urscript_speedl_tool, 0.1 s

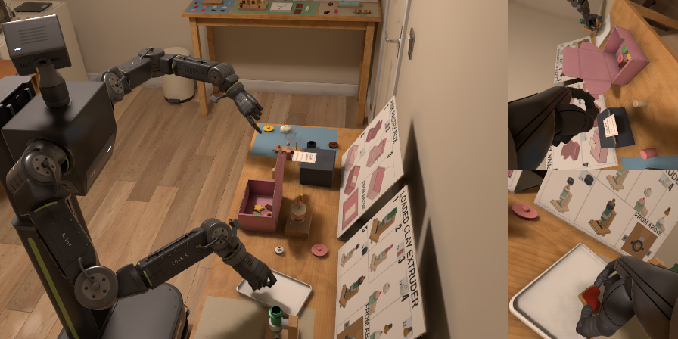R -26 992 796, 5 99 9, 89 -1 -45, 19, tips 14 17 91, 14 59 91, 5 38 53, -9 35 48, -18 35 43. L -20 844 1357, 59 80 9, -26 7 96, 0, tips 28 -66 79, 25 -92 102, 4 -34 54, -8 -31 50, -18 -32 45. Base. Camera 1029, -2 61 79, 100 4 0

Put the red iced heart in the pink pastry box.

speedl(in_tool([0.177, -0.126, -0.030, 0.01, 0.03, -0.32]), a=5) # right
rq_move(244) # right
set_thumb([0.000, 0.000, 0.000]) # right
set_index([0.000, 0.000, 0.000]) # right
set_middle([0.000, 0.000, 0.000]) # right
set_ring([0.000, 0.000, 0.000]) # right
set_little([0.000, 0.000, 0.000]) # right
speedl(in_tool([0.000, 0.000, 0.000, 0.00, 0.00, 0.00]), a=5) # left
rq_move(255) # left
set_thumb([0.000, 0.000, 0.000]) # left
set_index([0.000, 0.000, 0.000]) # left
set_middle([0.000, 0.000, 0.000]) # left
set_ring([0.000, 0.000, 0.000]) # left
set_little([0.000, 0.000, 0.000]) # left
set_base([0.000, 0.000, 0.00])
